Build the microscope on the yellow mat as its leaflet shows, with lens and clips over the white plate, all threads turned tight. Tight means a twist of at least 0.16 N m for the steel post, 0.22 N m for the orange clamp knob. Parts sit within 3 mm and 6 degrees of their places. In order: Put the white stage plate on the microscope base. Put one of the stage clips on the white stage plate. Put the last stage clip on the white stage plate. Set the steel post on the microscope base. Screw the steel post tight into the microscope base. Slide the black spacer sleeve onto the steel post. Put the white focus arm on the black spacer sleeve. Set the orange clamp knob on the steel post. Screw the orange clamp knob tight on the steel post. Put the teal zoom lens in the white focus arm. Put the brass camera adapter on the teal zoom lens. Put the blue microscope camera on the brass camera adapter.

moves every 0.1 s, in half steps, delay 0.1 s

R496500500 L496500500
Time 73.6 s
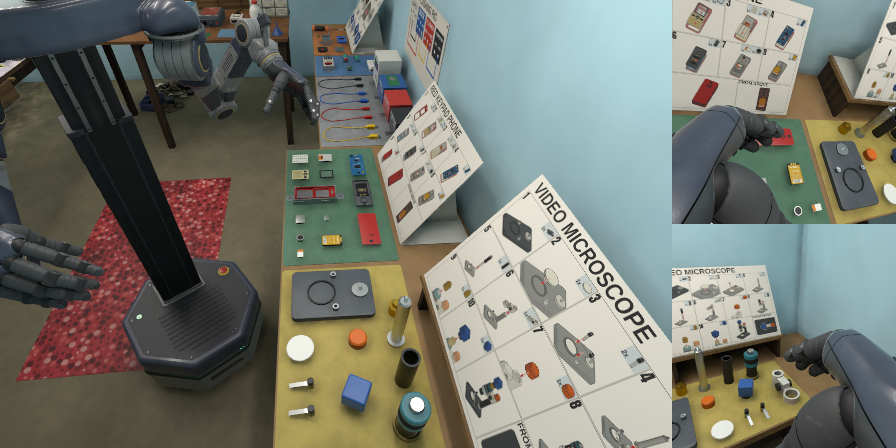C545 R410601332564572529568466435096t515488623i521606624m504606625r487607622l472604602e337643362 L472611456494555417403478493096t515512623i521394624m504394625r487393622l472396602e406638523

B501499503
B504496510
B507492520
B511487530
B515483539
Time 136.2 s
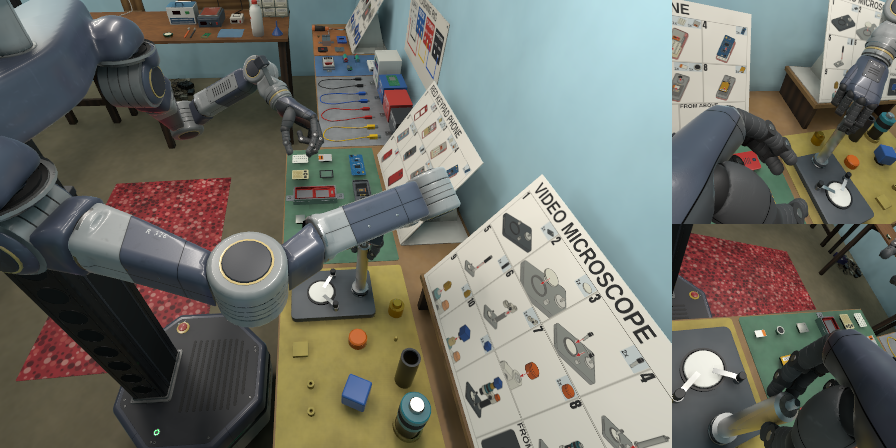C545 R514643374500600500429500570018t515527624i524561625m506560625r490540565l479539559e471590317 L478622433495557418400500507030t515476624i524431626m506431625r490460566l478461560e389636491

Rt502525492i498489496m499490495
Rr500500497
R496498502498522500500m500490496r500500497l501500498
R496500502498550500500l501501498e483506448
R496500502500576500500r500500497l500500498
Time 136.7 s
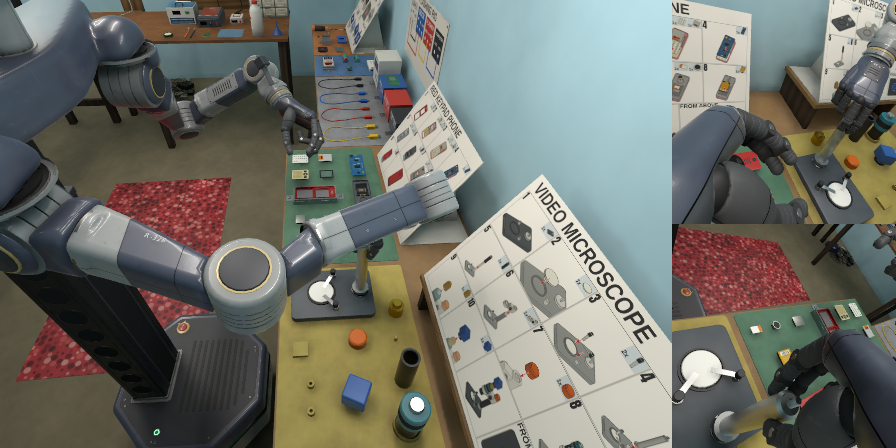C545 R514643374500600499443500582016t514528624i524560625m506560625r490540561l479540555e469591311 L479622433495557418400500507030t515476624i524431626m506431625r490460566l478461560e388636491

R496500500500596500500l500500498e460510405
R496500500500604498500t504523493r500501497l500500498
R496498502500604498500e457480423
R496498502502594500500t506522493m499489495r500501498l500501498e469450445
R494500502502578500500 Le512500500
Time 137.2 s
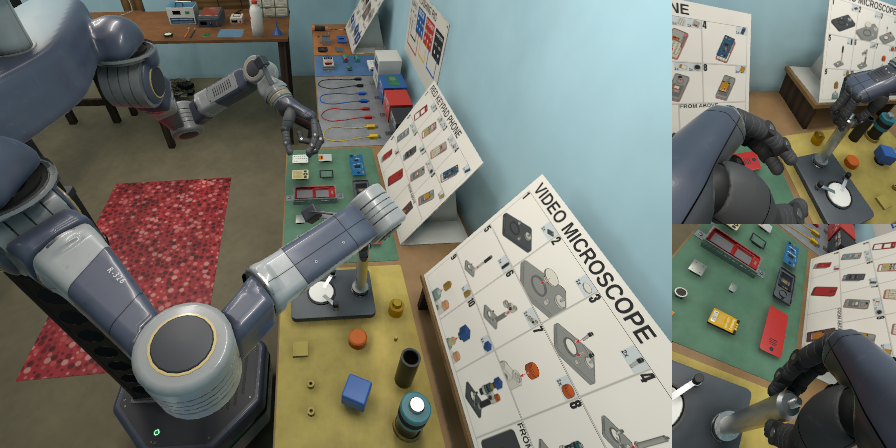C545 R514643374500600500530500595016t513529624i524560625m506561625r490541558l479540553e459586289 L479622433495558418400500507030t515476624i524431626m506431625r490460566l478461560e389636491

R494500502500568500500
R494500502500566500500i498489496r500501499l500501499
R494498502500564500500
R494500504498562500500e509434532
R492500504498562500500i498488496r499502499
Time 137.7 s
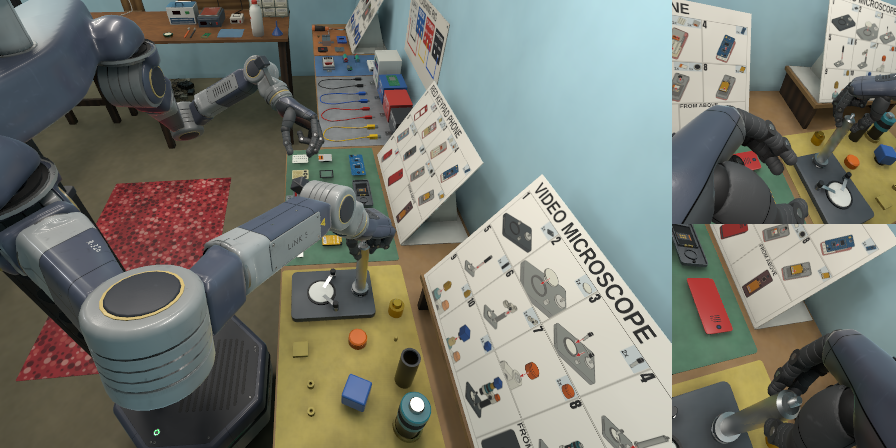C545 R514643374500600501580500560016t513529624i524561625m505561625r490542556l478542551e458567292 L479622433495557418400500507030t515476624i524431626m506431625r490460566l478461560e389636491

R492500504498568500500
R494500504498578500500e527492550
R494500504498586500500
R494500504498596500500e537504577
R494500504498604500500
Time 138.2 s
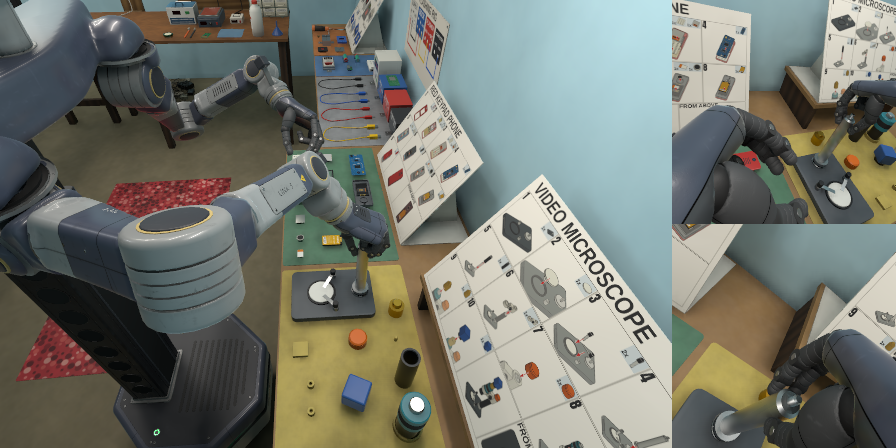C545 R514643374500600501599500488016t514530624i524561625m505561625r490543556l478542551e465563306 L479622433495558418400500507030t515476624i524431626m506431625r490460566l478461560e389636491

R494498504498608500500e534520597
R494498506498608500500
R496498506498608500500e522536594
R494498504500604502500t505521493i497486495
R494498504500590502500
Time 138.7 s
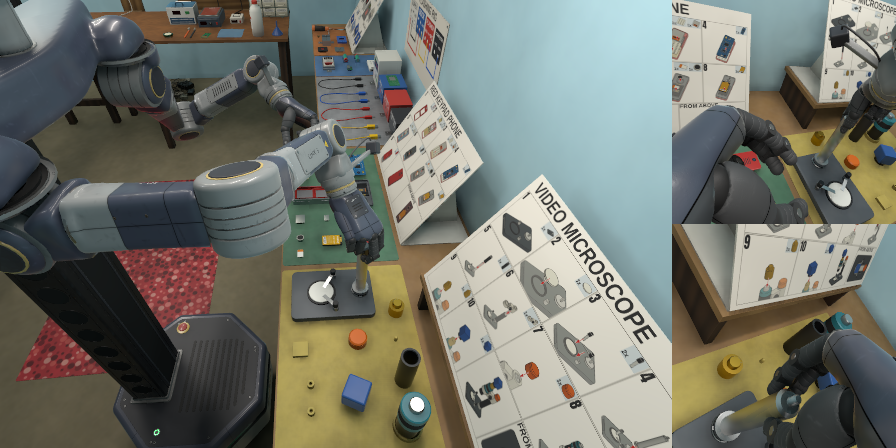C545 R514643374500600501535501406016t515530624i524561625m505560625r490543556l478542551e472570330 L479622433495558418400500507030t515476624i524431626m506431625r490460566l478461560e389636491

R494498506498568502500e503526552
R494498506498536500500
hold
hold
hold
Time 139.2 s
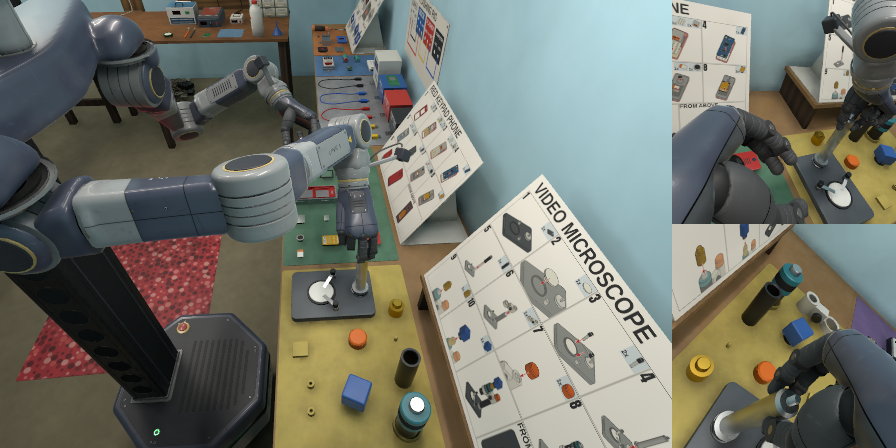C545 R514643374501600500513500401016t516530624i524561626m505560625r490543556l478542551e472573336 L478622433495558418400500507030t515476624i524431626m506431625r490460566l478461560e389636491

Rt502514496i498491497m500493497
Rt500503499i500498499m500498499
Rt500499500i500501500m500501500
Rt500497500i500502500m500502500
Rt500496500i500503500m500503500
Rt500495500i499506500m500506500r500499501l500500501
Ri499506499m501508499r500498504l501498503
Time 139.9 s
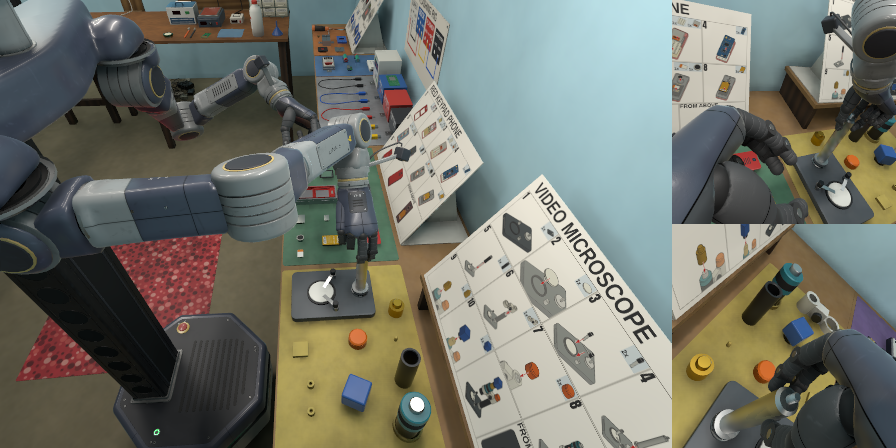C545 R513643374500600500513500401025t516525624i525567626m505565625r490543556l478542551e472573337 L478622433495557418400500507030t515476624i524431626m506431625r490460566l478461560e389636491

Rm501506500l501498505
Rt499500500i500501500m501503500r500499506l500499503
R498500500l500500502
R498500500500492500500m500499500r500500504l500500502
R498500500500464500500
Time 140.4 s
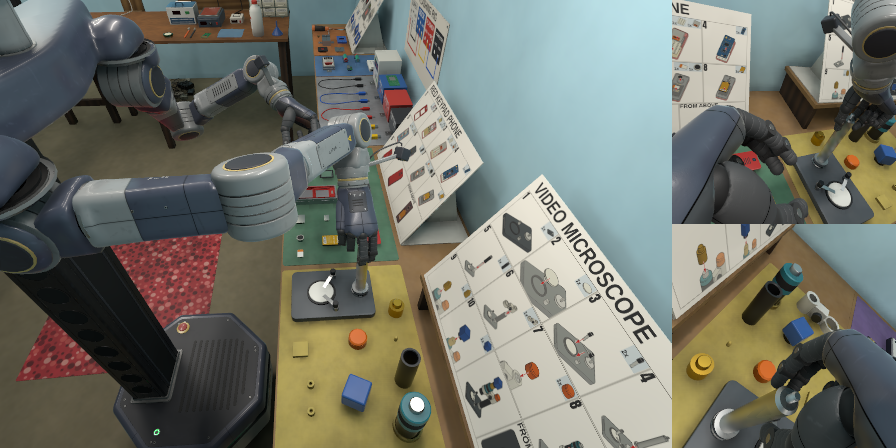C545 R513643374500600500516500401031t515524624i524570626m506570625r490541563l478540556e472573336 L478622433495557418400500507030t515476624i524431626m506431625r490460566l478461560e389636491

R498498502500436500500r500500502
R496498502500414500500r500500502l501500502e493472440
R496500502500398500500
R498500500500394500500r500499501e481472416
R498500502500394500500r500499501l500500501
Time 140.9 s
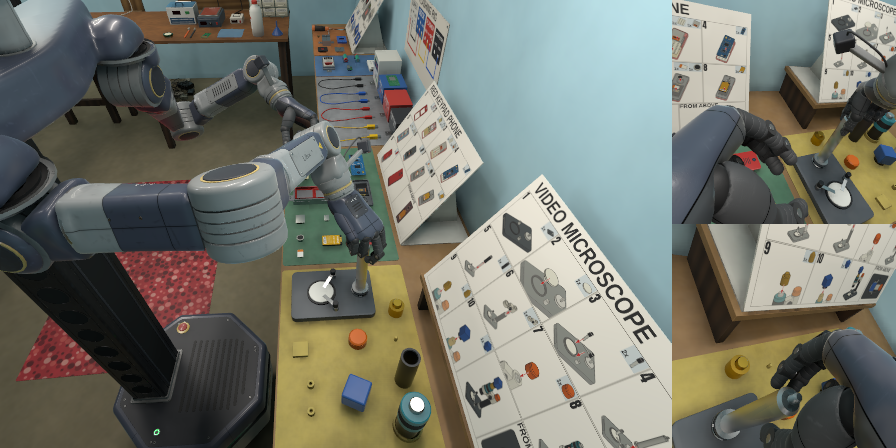C545 R513643374500600500583500444031t515524624i524570626m506570625r490541566l479540559e469565319 L478622433495557418400501507030t515476624i524431626m506431625r490460566l478461560e389636491

R496500502500394500500l500499501e468484403
R496500502502396500500
R498498502502406498500e465502419
R498498502502414500500e469494443
R498500502500424500500
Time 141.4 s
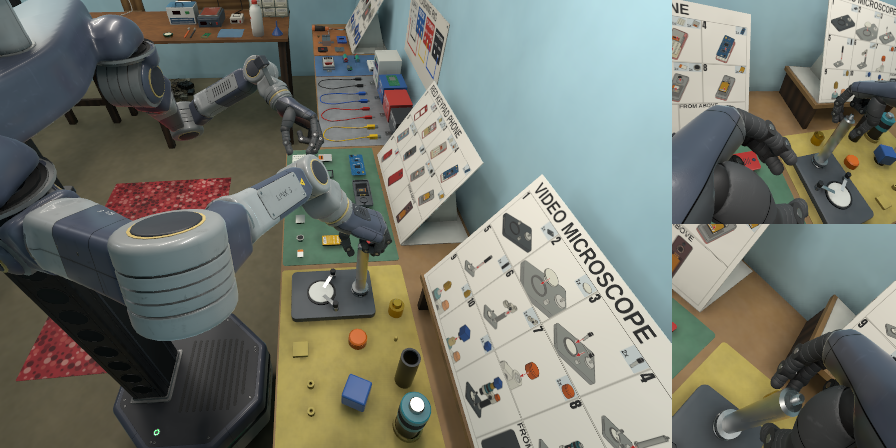C545 R513643374499600499594501534031t515524624i524570626m506570625r490540566l478539560e461562298 L478622433495558418400501507030t515476624i524431626m506431625r490460566l478461560e389636491

R502498502502434500500e485518466
R502498502502440500500
R500500500502440498500
R498500500500438500500e499600470
R498500502500434500500e502626484 Le512498504
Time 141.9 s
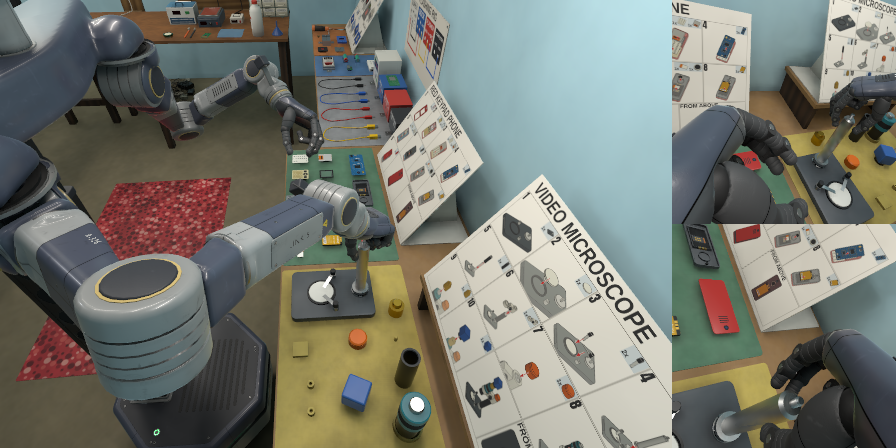C545 R513643374500600500558500581031t515524624i524570626m506570625r490540566l478539560e458574289 L478622433495557418400500507030t515476624i524431626m506431625r490460566l478461560e389637491

R496500502500432500500
R496502502500424500500
R498500504500412498500
R498500502500402498500e541530575
R498502502498396500500
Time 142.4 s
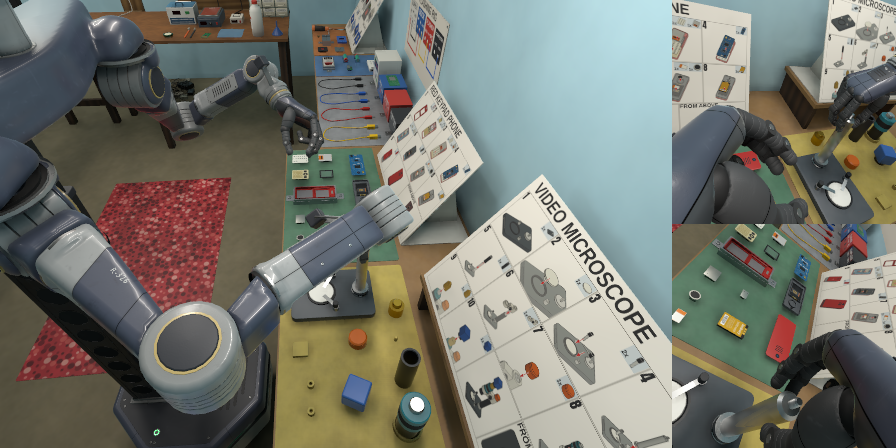C545 R513643374500600500485500599031t515524624i524570626m506570625r490540566l478539560e463592297 L478622433495558418400500507030t515476624i524431626m506431625r490460566l478461560e389636491

R496500504498402500500
R494500504500416500500e536488603
R496498502498442498500
R498496500498474498500
hold
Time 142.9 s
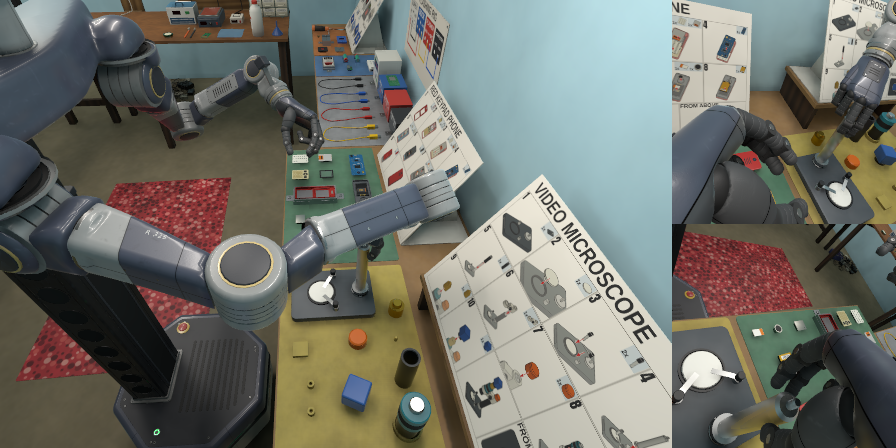C545 R513643374500600501429499570031t515524624i524570626m506570625r490540566l478539560e471590317 L479622434495557418400500507030t515476624i524431626m506431625r490460566l478461560e389636491

R496500500
Rt500504500i500494500m500496500
hold
Rt500504500i500494500m500495500
Rt500499500i500494500m500495500
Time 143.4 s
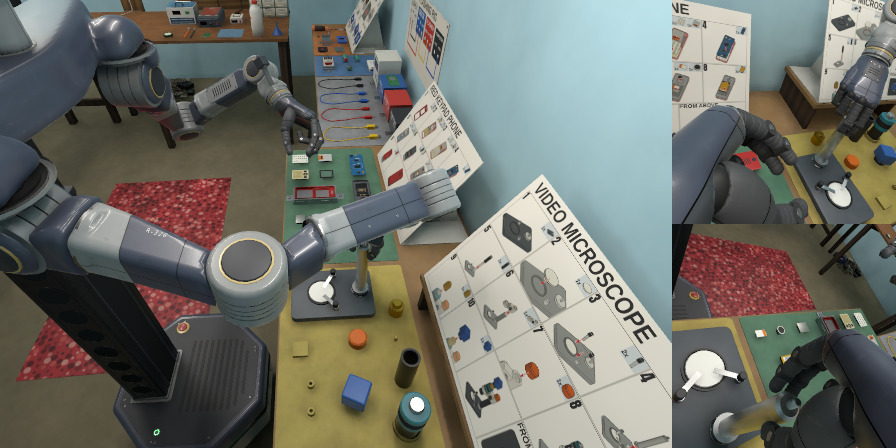C545 R514643374500600500429500570024t515526624i524564626m506566625r490540566l478539560e471590317 L479622433495557418400500507030t515476624i524431626m506431625r490460566l478461560e389636491

Ri500494500
Ri500494500m500495500
Ri500498499m500495500
Rm500495500
Rt500503500i499497499m501500500
Rt501511498i499493499m500497498r500500498l501501499
Rt501518495i498489497m500494496r500500497l501500497
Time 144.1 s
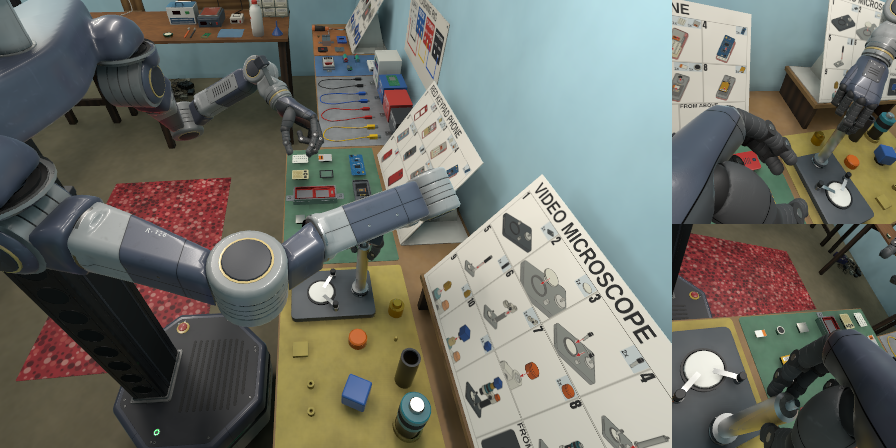C545 R513643374500600500429500570019t515525625i524559626m507560625r490540566l479539559e471590317 L478622433495557418400500507030t515476624i524431626m506431625r490460566l478461560e389636491

Rm499493496
R496500500500516500500t501517495i498488496m499492496r500500497l501500497
R496500500500544500500t501517496r500500497l501500497
R498500500498572498500t502518495i497488496m500491497e475512426
R498500500498592498500t504521494i496488496m500490496r500500497l500500498e464506409
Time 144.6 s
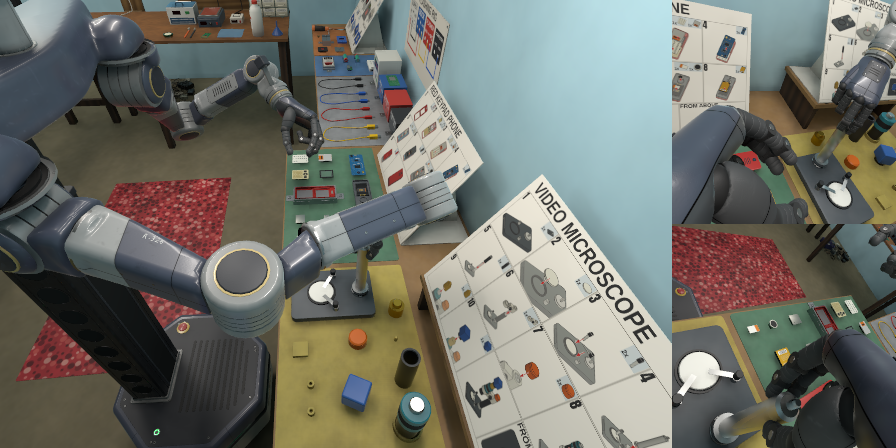C545 R513643374500600500446500584016t513527624i525557626m506559625r490540562l479539555e468592307 L478622433495557418400500507030t515476624i524431626m506431625r490460566l478461560e389636491

R498500500500604500500t505523493i496487495m500489495r500501497l500500498e458498409
R498500500502606500500t506523493
R496500500502596498500r500501498l500501498e465456439
R496500500500580498500m499488495r500501498
R494500500500570500500e490434488
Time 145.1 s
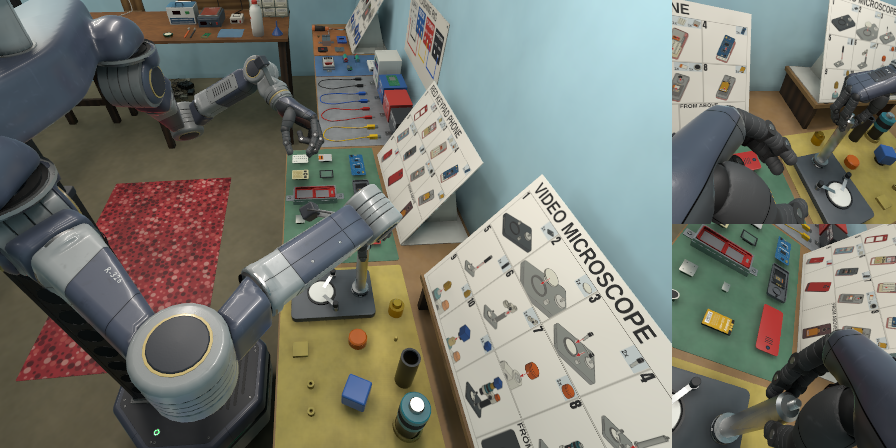C545 R514643374500600500540500592016t513528624i524558626m506560625r490541558l479540552e458583288 L479622433495557418400500507030t515476624i524431626m506431625r490460566l478461560e389637491

R494500500500566500500
R494500500500564500500t507522493r500501499l500501499
R494500500500562500500e507428532
R492500502498560502500
R492500502498566502500i497485494r499501499l500501500
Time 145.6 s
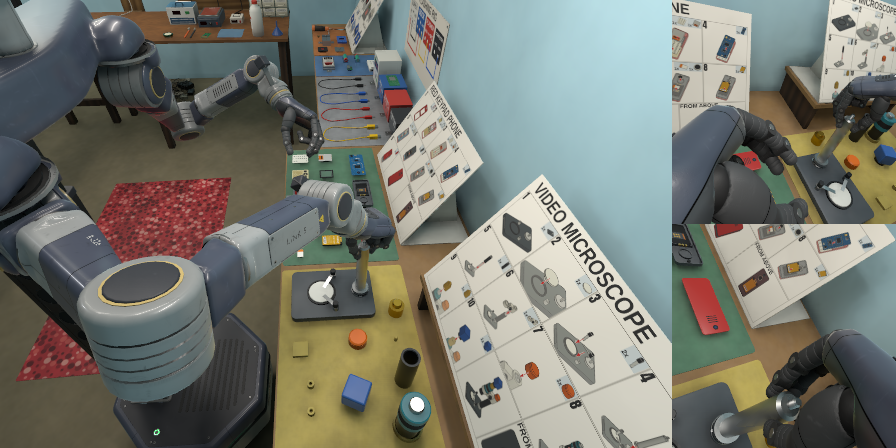C545 R514643374500600500584500554016t514528624i524559626m505560625r490542556l478541551e459564294 L479622433495557418400500507030t515476624i524431626m506431625r490460566l478461560e389637491

R492500502498576500500e523486546
R492500502498582500500e529494557
R492500504498592500500e535500573
R492500504498602500500e538510589
R492500504498608500500e536522595
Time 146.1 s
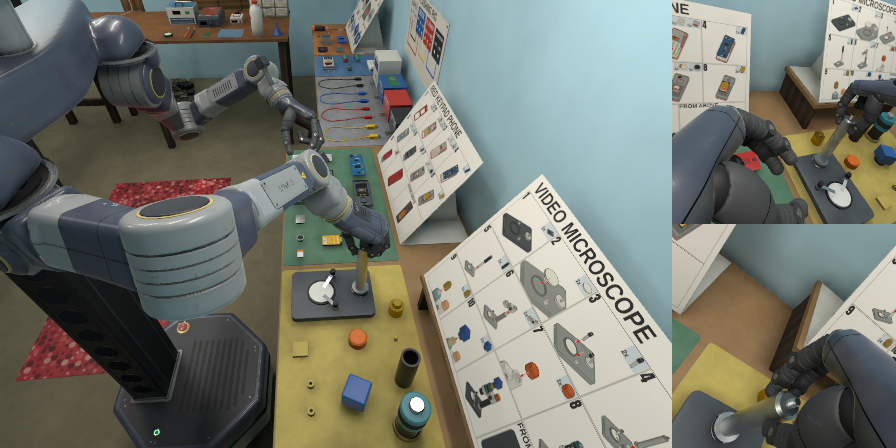C545 R514643374500600501597500475016t515528624i525559626m505560625r490542556l478542551e466562311 L479622433495558418400500507030t515476624i524431626m506431625r490460566l478461560e389636491

R492500504500610500500e530530595
R492500506500608502500e524538592
R492500506498606502500e519544586
R492500506498594502500e511540572
R492500508500576502500e505534554
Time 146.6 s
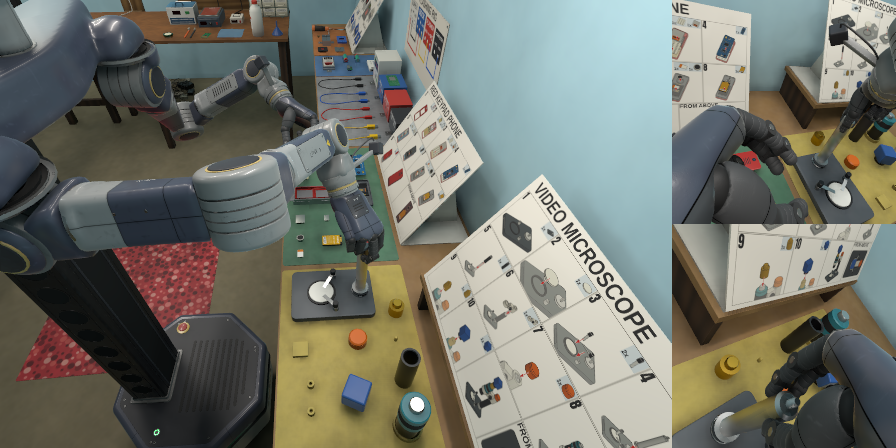C545 R514643373501600500533500406016t515528624i525559626m505559625r490542556l478542551e472570333 L479622433495558418400500507030t515476624i524431626m506431625r490460566l478461560e389637491

R492500508500546500500
hold
hold
Rt503517495i496487495m500491496r500501500
Rt501507499i498495499m500496499r500501500
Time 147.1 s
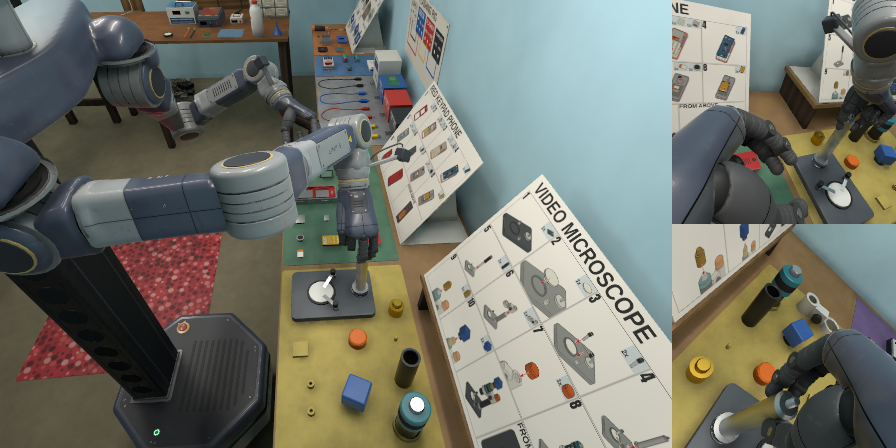C545 R514643373501600500513500401016t516528624i525559626m505559625r490543556l478542551e472572337 L478622433495558418400500507030t515476624i524431626m506431625r490460566l478461560e389637491

Rt500499500i500501500m500501500r500499500
Rt500498500i501502500m500502500r500499500
Rt500497499i500502499m500503499
Rt500496499i500503499m500503499
Rt500495500i499510499m500508500r500498502l500500502
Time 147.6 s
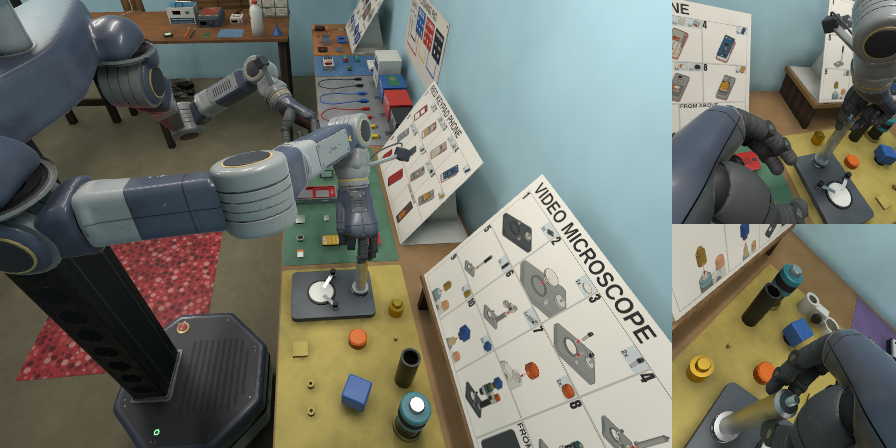C545 R514643374501600500513500401024t516525624i526564626m505564625r490542556l478542551e472572337 L478622433495557418400500507030t515476624i524431626m506431625r490460566l478461560e389637491

Rt500498501i498510499m501508500r500499506l501498505
Ri498508499m501506500r500500505l500499503
Rt500501500i499501500m501501500r500500504l501498505
R498498500500498500500i500498500r500500502l500500503
R498498500500474500500i500497500r500500502l500500502
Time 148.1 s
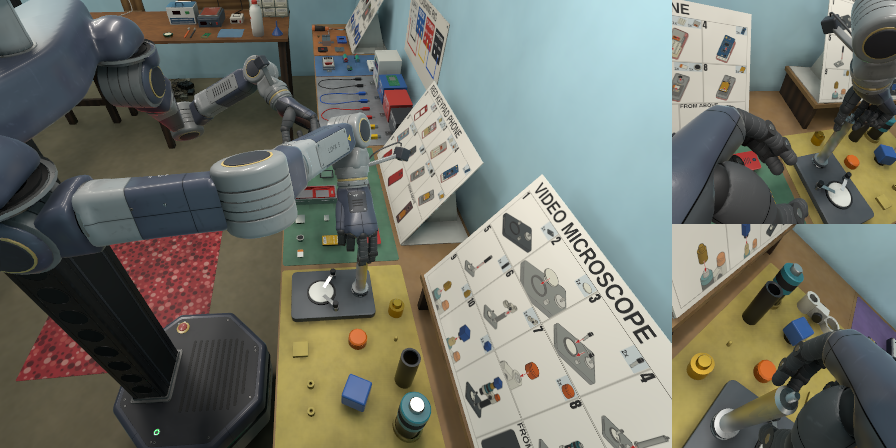C545 R513643374500600500514500401033t516523624i524572625m506570625r490541562l478540557e472572337 L478622433495557418400500507030t515476624i524431626m506431625r490460566l478461560e389637491

R498500502500444500500r500500502l500500502
R498500500500418500500r500500502e495472448
R498498500500402500500r500500502
R496498502500396500500r500500502e483470418
R496500502500394500500l501499501e477476414
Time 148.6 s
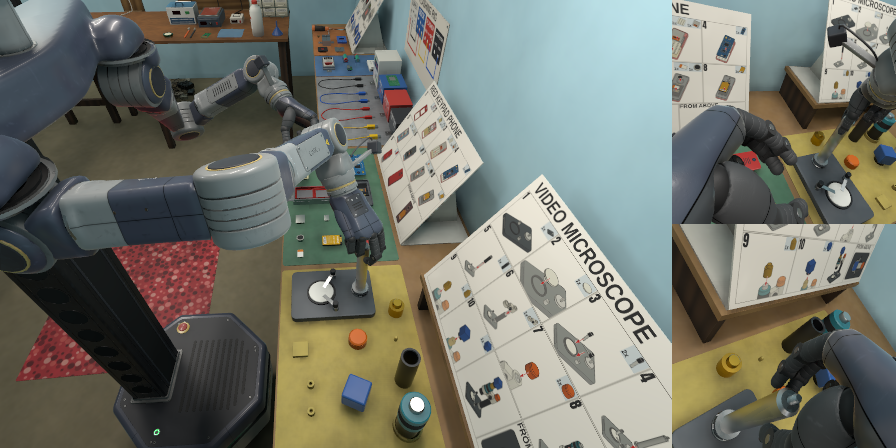C545 R513643374500600500573500432032t516523624i524570625m506570625r490541565l478540559e470564321 L478622433495557418400501507030t515476624i524431626m506431625r490460566l478461560e389637491

R498500502500394500500e470480403
R498500502500394500500
R498498502502402498500e465502415
R498498500502412500500e467496435
R498498500500420500500e475498454
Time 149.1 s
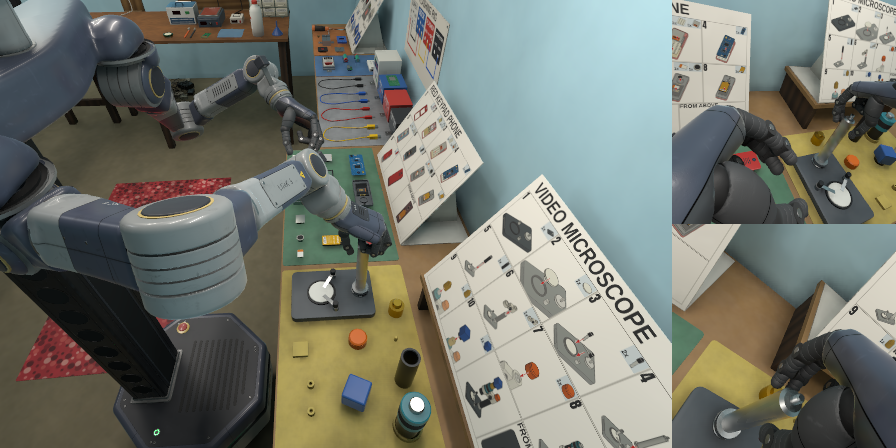C545 R513643374500600499598500522032t516523624i524570625m506570625r490541566l479539560e461560299 L478622433495557418400501507030t515476624i524431626m506431625r490460566l478461560e389637491

R500500502502432500500
R500500502502440500500
R500500502502442500500
R500498502500438500500e499602466
R498500502500434498500e498622472
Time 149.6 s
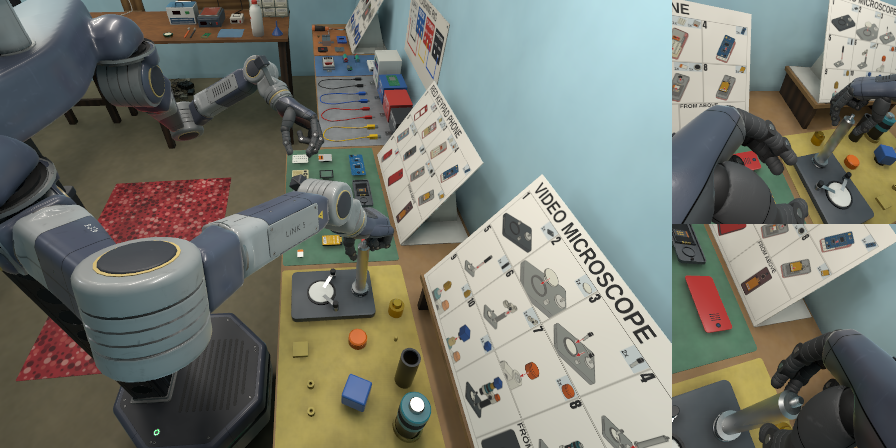C545 R513643374500600499561501579032t516523624i524570625m506570625r490541566l479539560e458572289 L478622433495557418400500507030t515476624i524431626m506431625r490460566l478461560e389637491

R496500502502432500500e502622494
R498500502500426500500
R498502502498416500500
R498500502498406498500
R496502502500398498500
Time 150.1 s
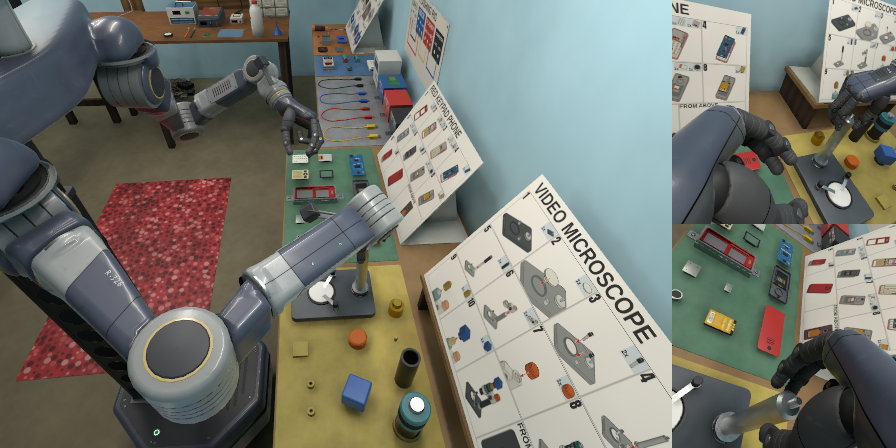C545 R514643374500600500500500600032t516523624i524570625m506570625r490541566l479539560e463593296 L478622433495558418400500507030t515476624i524431626m506431625r490460566l478461560e389637491

R496500502500398500500e548496607
R496500504498412500500
R496498504498434498500
R496498500498464498500
hold
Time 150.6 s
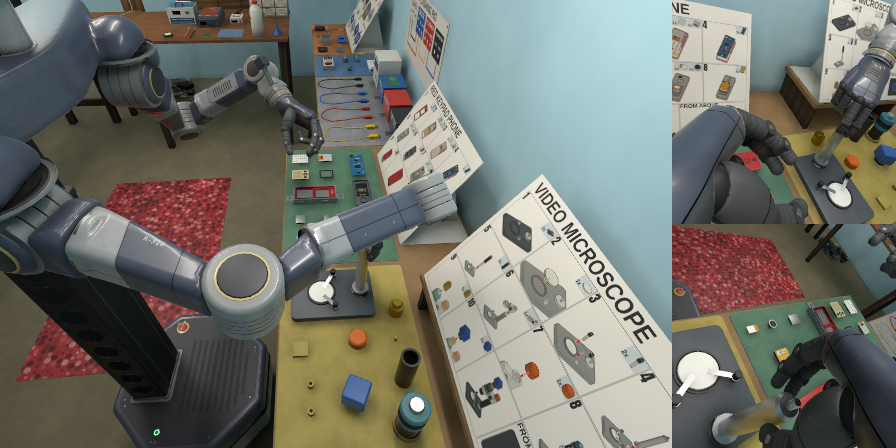C545 R513643374500600501429499570032t516523624i524570625m506570625r490541566l479539560e471591317 L479622434495557418400500507030t515476624i524431626m506431625r490460566l478461560e389637491

hold
Rt499504500i500496500m500495500
hold
Ri500496500m500495500
R496500502500500500500t500504500i500496500m500495500
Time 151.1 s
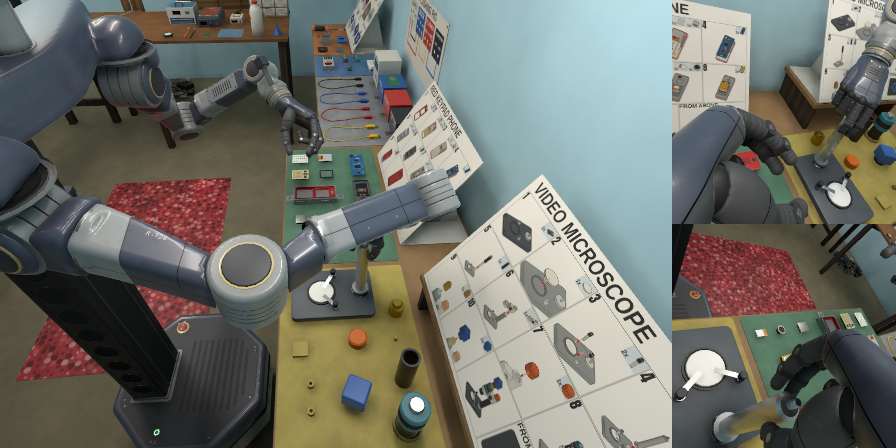C545 R513643374500600500429500570025t515526624i524567625m506566625r490541566l479539560e471591317 L478622433495557418400500507030t515476624i524431626m506431625r490460566l478461560e389637491

Rt500499500i500496500m500495500
Rt500498500i500496500m500495500
Ri500496500m500499500
Ri500496500
Ri500496500
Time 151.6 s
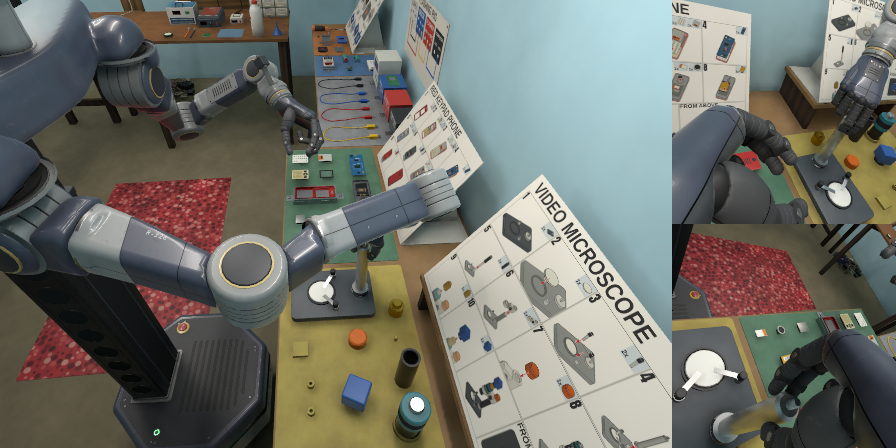C545 R513643374500600500429500570021t515525624i524561625m506562626r490541566l479539560e471591317 L478622433495557418400500507030t515476624i524431626m506431625r490460566l478461560e389637491

Rt500502500i499500500m500498499
Rt501510498i499496499m500495498r500500499l500500499
Rt501513497i499495498m500493497r500500497l501500497
R496500502500508500500
R496500502500536500500t501513497i499493498m499493497r500500497e493504466
R496500502498564500500t501515496i498493497m499492496r500500497l501500497
R496500500500588500500t502517495i498492497m499491496
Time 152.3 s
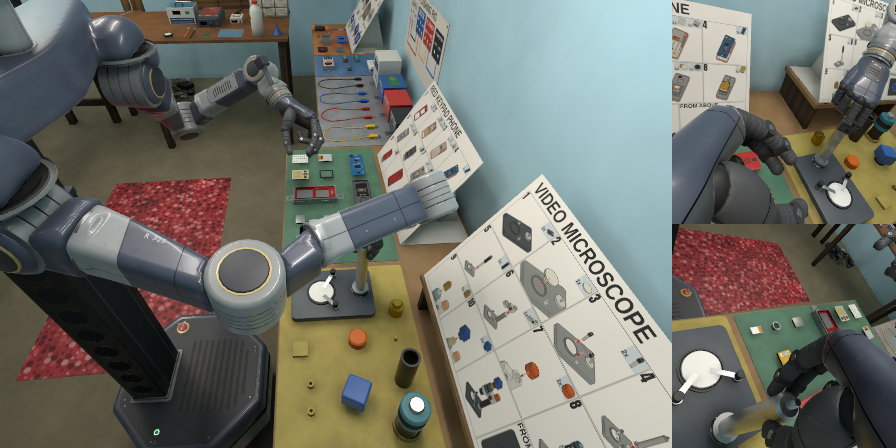C545 R513643374500600500443500582018t514527624i524560625m506561625r490540563l479539557e468592309 L479622433495557418400500507030t515476624i524431626m506431625r490460566l478461560e389637491

R498500500500602498500t503519495i498491497m499490496r500500497e458508407
R498498500500604498500t504521494m499489496r500500497l500500498
R496498500502600500500i498490497l500500498e463468435
R496498502502588500500i498489496m500488495r500501497
R496500502500576500500t504519494l500501498e488440480 Le510496504
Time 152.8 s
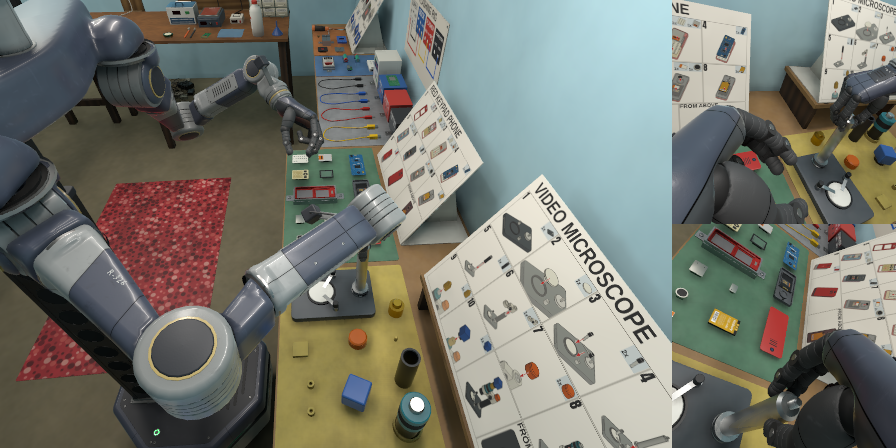C545 R514643374500600500530500595017t514529624i523560625m505561626r490540559l479539553e458586288 L478622433495557418400500507030t515476624i524431626m506431625r490460566l478461560e388636490

R496500502500570500500
R494498502500568500500e504426514
R494500502498566500500r499501499l500501499
R494500502498564500500e513452532
R492500502498568500500
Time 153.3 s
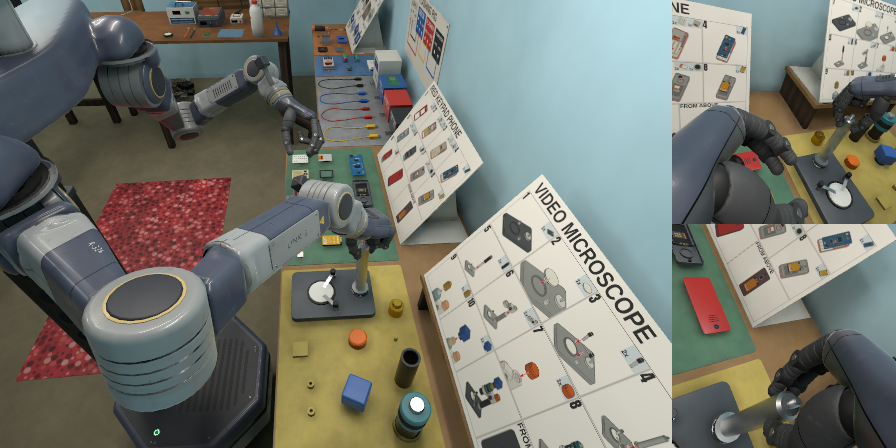C545 R514643374500600500582500558017t514529624i523560625m506561626r490541557l479540551e459568292 L479622433495557418400500507030t515476624i524431626m506431625r490460566l478461560e389636491

R492500502498576500500m499487494r500502499l500501500
R492500502500584500500e531496559
R492500504500594500500e537500577
R494498504498604500500e540510593
R494498504498608502500
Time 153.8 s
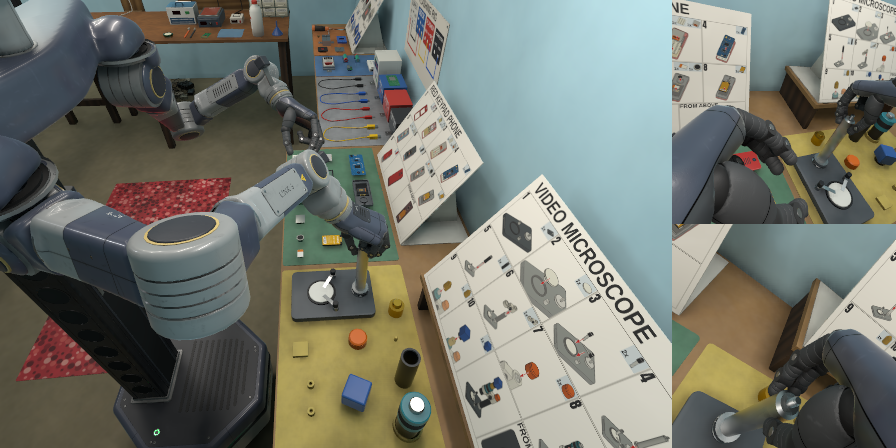C545 R514643374500600501598500482017t515529624i523561625m505561625r490543556l478542551e467566309 L479622433495558418400500507030t515476624i524431626m506431625r490460566l478461560e389636491

R492498504498608502500e530528597
R492498504498608500500e522528594
R492498506498606500500e516536590
R492498506498592502500e509534572
R492498506498574502500
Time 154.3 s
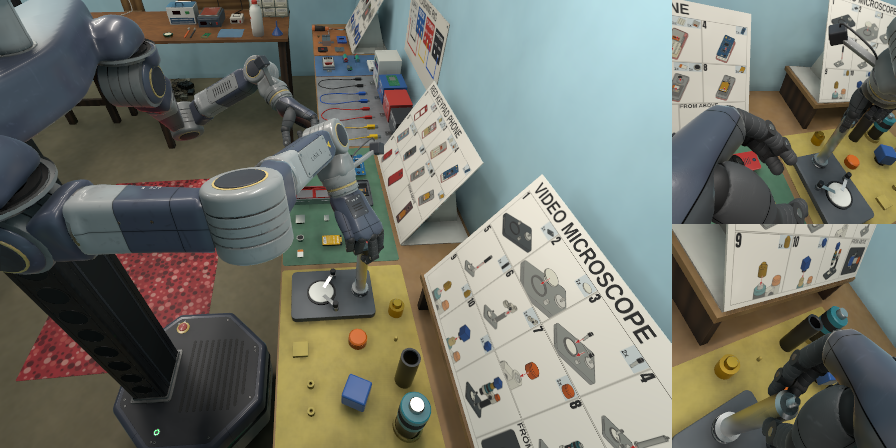C545 R514643373501600500531500405017t515529624i523561625m505561625r490543556l478542551e472574332 L479622433495558418400500507030t515476624i524431626m506431625r490460566l478461560e389636491

R492498506500542502500
R494498506500514502500
hold
hold
Rt501514496i499491497m500491496
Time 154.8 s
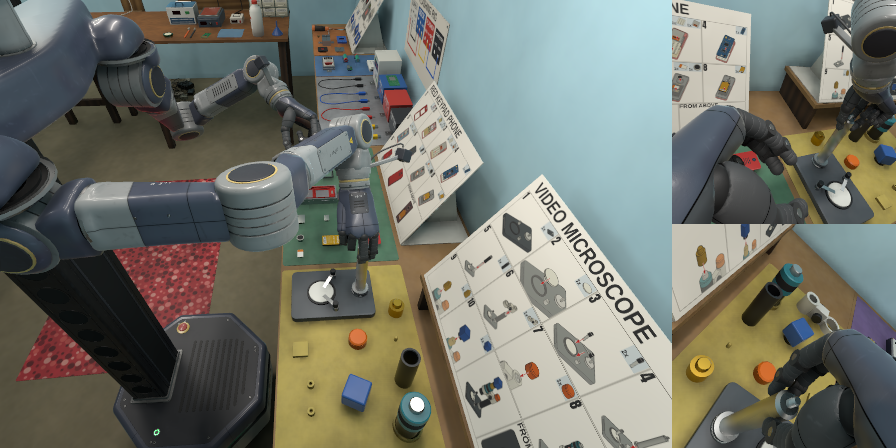C545 R514643373500600500513500401017t515529624i524561625m505561625r490543556l478542551e473576336 L478622433495557418400500507030t515476624i524431626m506431625r490460566l478461560e389636491

Rt500505499i500497499m500497499
Rt500499500i500501500m500501500
R494498506t500498500i499502500m500502500
Rt500497500i499503500m500503500
Rt500495500i499503500m500503500
Rt500496500i500506499m500507499r500498504l501498502
Rt500498500i500506499r500499503l501498505
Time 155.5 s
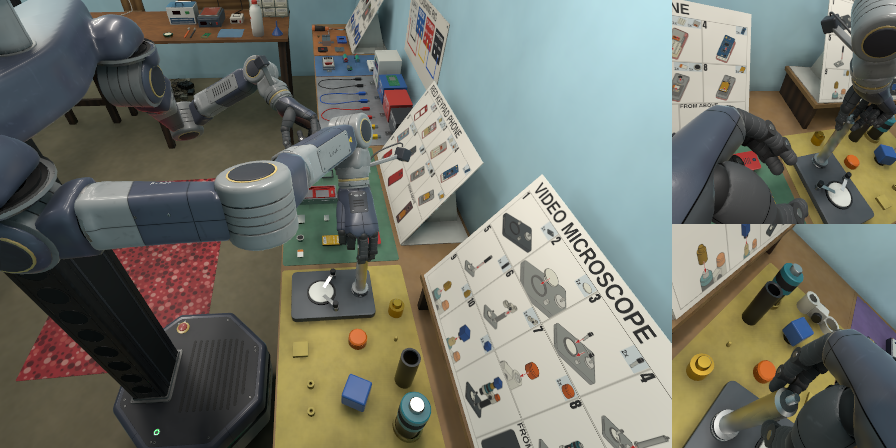C545 R513643374500600500513500401026t515525624i523566626m505565626r490543556l478542551e473576336 L478622433495557418400500507030t515476624i524431626m506431625r490460566l478461560e389636491

Rr500498507l500499504
Ri500501500m501501500r500500504l500499503
R496500500500496500500r500499503
R498500500500470500500r500500502l500500502
R498498502500442498500r500500502l501500502
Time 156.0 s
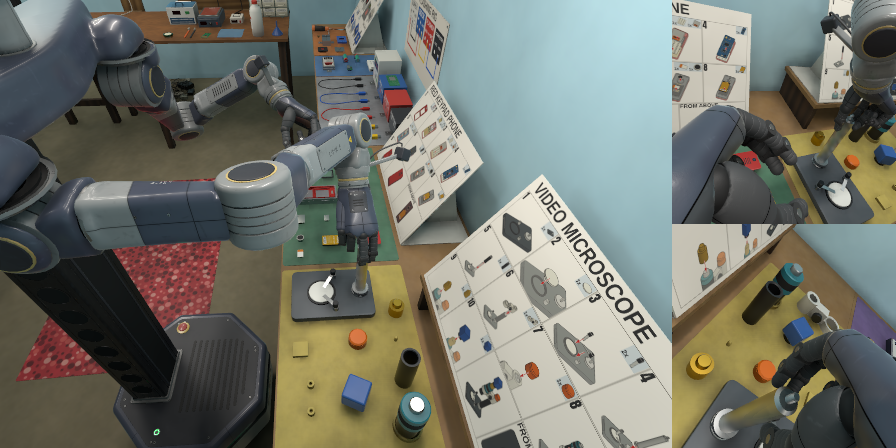C545 R513643374500600500523500403031t515524624i524570625m506570625r490541563l478539556e473575334 L479622433495557418400500507030t515476624i524431626m506431625r490460566l478461560e389636491

R498498502500416498500r500500502e495474444
R496500502500400500500r500500502l500500502
R496500500500394500500l500500502e481468414
R496498502500394500500r500499501
R496500502500394500500r500499501e470486407
